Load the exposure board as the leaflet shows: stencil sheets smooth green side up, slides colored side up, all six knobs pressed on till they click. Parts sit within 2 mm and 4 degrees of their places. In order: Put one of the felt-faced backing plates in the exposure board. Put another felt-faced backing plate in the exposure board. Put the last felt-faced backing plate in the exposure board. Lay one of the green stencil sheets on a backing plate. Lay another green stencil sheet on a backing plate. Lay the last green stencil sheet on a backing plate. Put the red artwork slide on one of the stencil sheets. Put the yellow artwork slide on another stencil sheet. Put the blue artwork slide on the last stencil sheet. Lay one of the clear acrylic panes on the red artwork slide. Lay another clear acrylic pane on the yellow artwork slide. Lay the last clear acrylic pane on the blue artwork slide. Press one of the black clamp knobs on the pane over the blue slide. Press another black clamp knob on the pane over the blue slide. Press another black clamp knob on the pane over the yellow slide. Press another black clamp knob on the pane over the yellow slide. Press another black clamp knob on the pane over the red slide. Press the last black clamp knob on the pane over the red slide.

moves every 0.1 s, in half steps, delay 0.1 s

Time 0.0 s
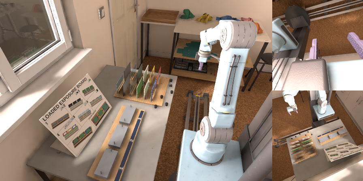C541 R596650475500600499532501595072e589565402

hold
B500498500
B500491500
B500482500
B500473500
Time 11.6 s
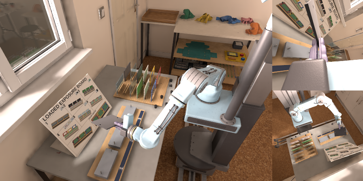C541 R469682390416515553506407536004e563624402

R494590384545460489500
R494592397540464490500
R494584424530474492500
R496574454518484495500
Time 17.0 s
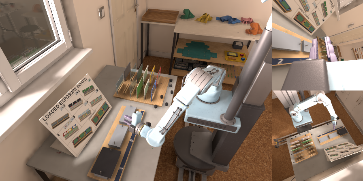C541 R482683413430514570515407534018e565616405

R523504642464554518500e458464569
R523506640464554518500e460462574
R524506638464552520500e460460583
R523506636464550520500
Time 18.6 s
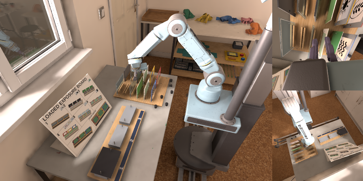C541 R502688527509590543599489503018e554586489

R512504613456536517500e509518591
R511508601462532515500
R510514580468526511500
R507526554479518507500
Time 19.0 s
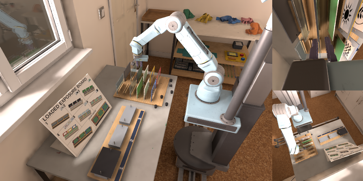C541 R504689552504599511597499478018e557590509

R502534528488510506500
R500528509495504502500
R501516503
R500506500
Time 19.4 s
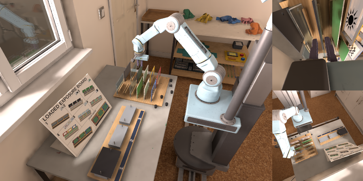C541 R505695560500600500595500469018e557595520

R501502498
hold
hold
hold
hold
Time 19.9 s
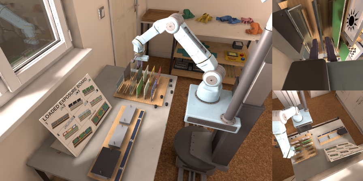C541 R505696560500600500595500469018e557595520

R501502498
R501508498
R502518496
R502526496
R501528498
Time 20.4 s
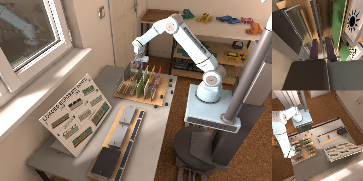C541 R506699559500600500595500469018e556597520

R501526498
R503518499
R503510499
hold
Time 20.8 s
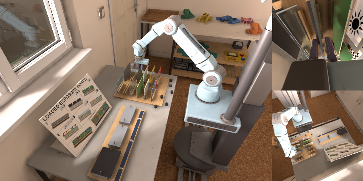C541 R506703559500600500595500469018e555598521

R500502500
hold
hold
R500500500500500500482
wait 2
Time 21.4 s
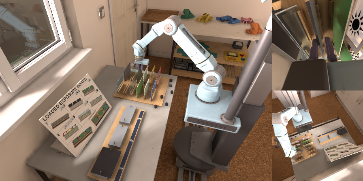C541 R506703559500600500595500469011e555599521

hold
hold
hold
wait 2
R500494500
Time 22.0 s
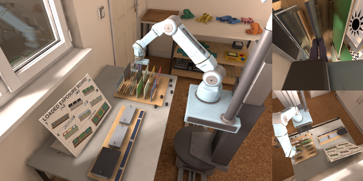C541 R506703559500600500595500469004e555599521

R500484500
R500458500
R500424500502498501500
R500398491507494499500
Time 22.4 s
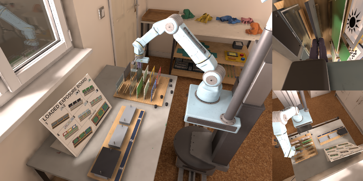C541 R506694559500600500595500469004e558594519

R497388479516488494500
R494394457525480490500
R490404433536468486500
R488430414544462483500
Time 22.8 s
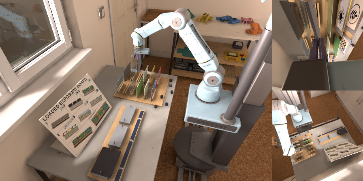C541 R505674552504599514598499481004e562585508

R485462402547460481500e506474396
R484486395548458479500
R484494390548456479500
R482496389546456478500
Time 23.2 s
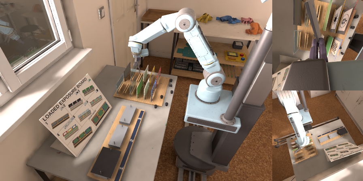C541 R502666528507585553598484513004e563578480

R481496388547454476500
R480496386547454476500
R481494387544454477500
R481494387543454476500
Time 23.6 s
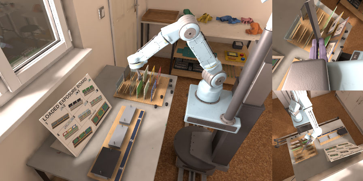C541 R498665507499564576587462533004e562580463

R479496383543452476500
R478496385540450477500
R478494385540450477500
R477500382540450477500
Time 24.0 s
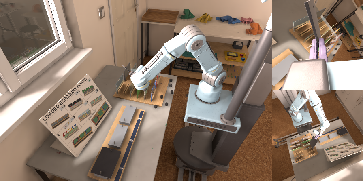C541 R493663479474538589559433545004e564587440

R476512380539448479500
R476528380536446480500
R477552378536446480500
R476570380537446482500
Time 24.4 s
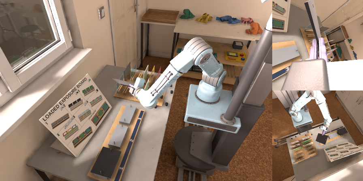C541 R488668456448522583532415542004e566593427

R476582380537446482500
R479588379535446483500
R479592377535444483500
R480590384533448487500
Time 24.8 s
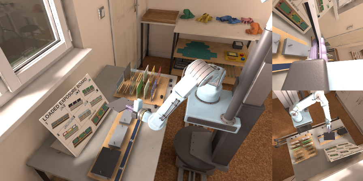C541 R483686429420510560506403525004e567609409

R484590399528454489500
R486586422522464491500
R491572454513478495500
R494554475506488496500
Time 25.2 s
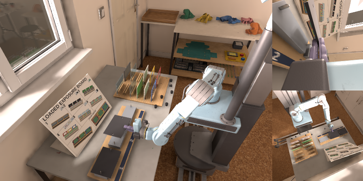C541 R480706408406508533493400504004e568631396

R497532492
R500512500
R499504502
hold
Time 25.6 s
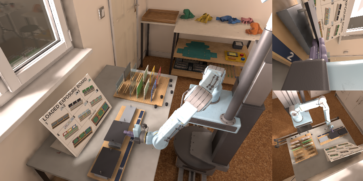C541 R479711407405508531492400503004e567634395

hold
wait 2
R502500501501498503500
R504502500
R506508501
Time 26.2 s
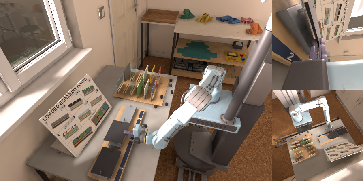C541 R479711407405508531493400503004e567635395

R506514501
R504520500
R501520498
R500522500
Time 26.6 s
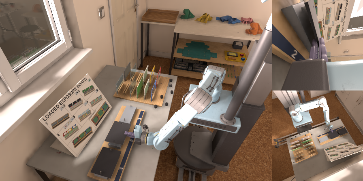C541 R480714407405507531493400502004e567638394

R499518502
R500512500
R500506500
hold
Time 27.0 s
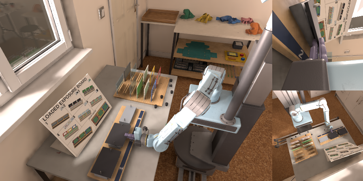C541 R480717407405507531493400502004e566641394

hold
hold
R500500500500498500512
hold
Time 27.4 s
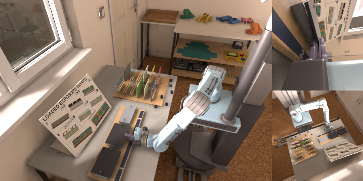C541 R480718407405507531493400502004e566641394

R500500500500500500500
hold
hold
R503500499
R511502496
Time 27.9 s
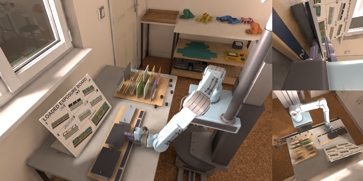C541 R480718407405507530493400503018e566641394

R523506493
R531506491
R534504490
R529486496497506501500
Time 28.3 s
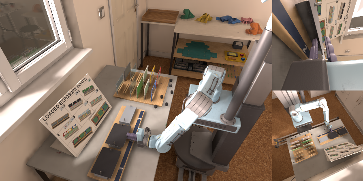C541 R486719406405507530493400502018e570641391

R514456507492514503500
R502424532484524506500
R498400564476538508500
R495390593468548511500
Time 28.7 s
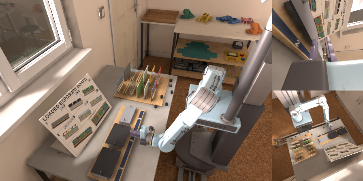C541 R488707410410508542497401512018e570627396

R495394617464554514500
R493410634463558518500
R495440640463558518500
R497472636464556518500
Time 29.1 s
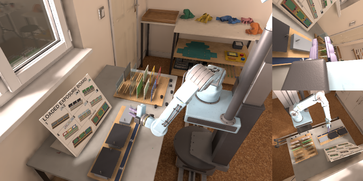C541 R488686436432514572518408535018e564609412

R496492638464556520500
R494502637461556521500
R495504635461554521500
R496504629461550521500
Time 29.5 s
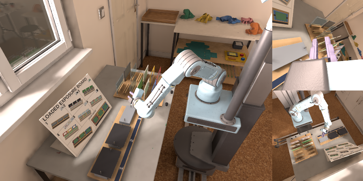C541 R487684462459527587545422545018e555604425

R496506629461550521500
R494506632458552522500
R494506628457550524500
R494504628457550524500
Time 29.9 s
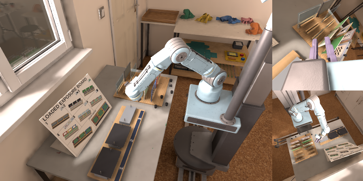C541 R486686490486548587573445542018e547599446

R494506624456546523500
R491506624456546523500e494488632
R490504626454546522500e499496640
R490506622454544522500
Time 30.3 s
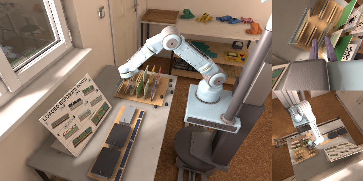C541 R484687521506576564595475521018e544596481

R491506620452542521500
R488506621450544520500
R487504620450542520500
R488506612453540519500
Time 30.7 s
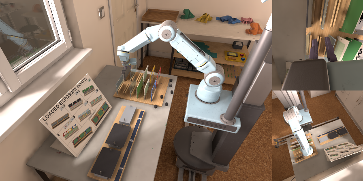C541 R482688544508593535600492497018e545599502

R491510598459534516500
R492520572468526511500
R494532544481514507500
R497534521489508504500
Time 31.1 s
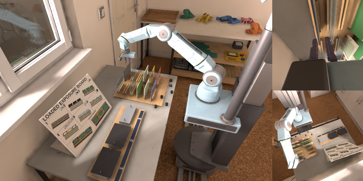C541 R480691566501600503596500471018e547614528

R497524505
R500512500
hold
R500502500
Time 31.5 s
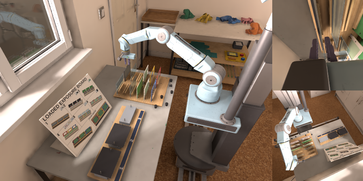C541 R480695567500600499595499469018e546617529

hold
hold
hold
R500502500
R500508500
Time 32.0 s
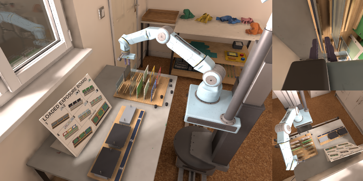C541 R480696568500600500595500469018e546617529

R500518500
R502526501
R502530501
R502528501e499512511
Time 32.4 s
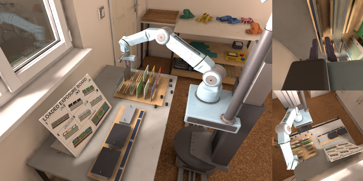C541 R480701568500600500595499469018e545619530

R503520499
R504512500
hold
R500502500
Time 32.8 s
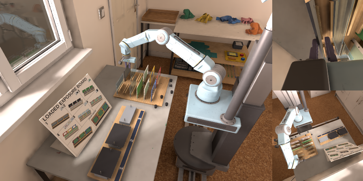C541 R481704568500600500595499469018e546620531

hold
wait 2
R500500500500500500482
hold
hold
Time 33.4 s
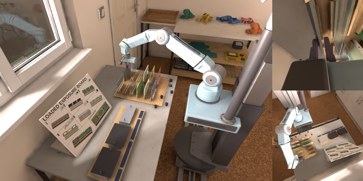C541 R481704568500600500595500469006e545620531

hold
hold
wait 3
R500498500
R498488499500496500500
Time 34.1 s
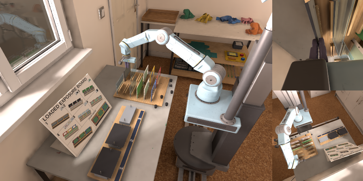C541 R481704568501600500595499469004e545620531

R498472499501492503500
R498440499500480509500
R496410500499466515500
R494390499500452522500
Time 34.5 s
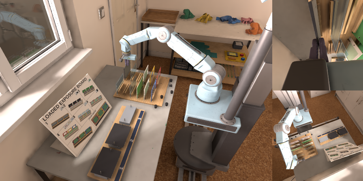C541 R480692567495600499598505482004e550613531

R496392500500444527500
R496412500504440529500
R497442496506440529500
R496472485509442531500e558474528
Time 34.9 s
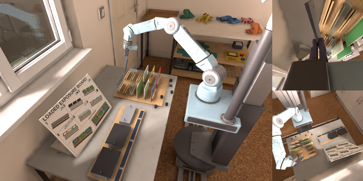C541 R479673567475597495593525526004e562602534

R499490475512446530500
R498496453514446531500
R498496430518448531500
R499496415522452533500
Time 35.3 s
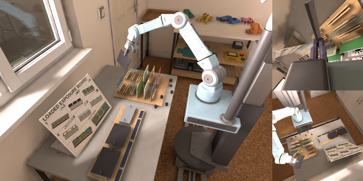C541 R479672557456589492567539564004e573596538

R495498409523454531500
R492498407525456530500
R488496405529458532500
R489496404532460531500
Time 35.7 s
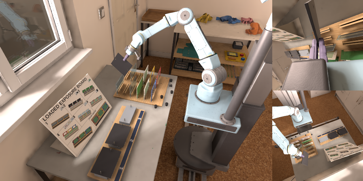C541 R477671539441580490536537586004e578592536

R490496406534464530500
R490498406539468530500
R493496403542470529500
R499494411542474527500e470460392
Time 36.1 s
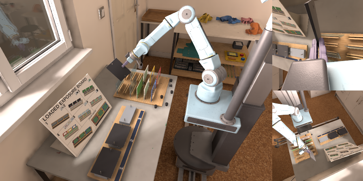C541 R475671516425566494502512599004e574583520

R505494416543476525500e474468401
R511494421545480522500e480476413
R516496421548482521500e483482416
R520498421550484522500e482488413
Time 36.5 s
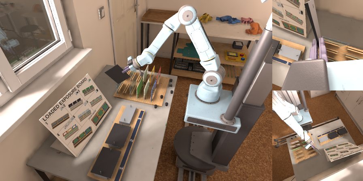C541 R477669498415553501486476596004e569578500

R523500420552486521500e480494413
R527510420554490517500
R531528417558492517500
R533548418561492516500
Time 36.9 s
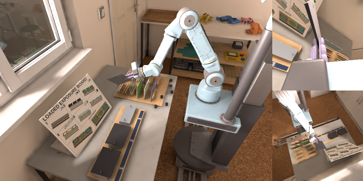C541 R483672481408538511484438577004e563578481

R533566418562494514500
R530576419559498511500
R529584416562500510500
R527588417562500510500
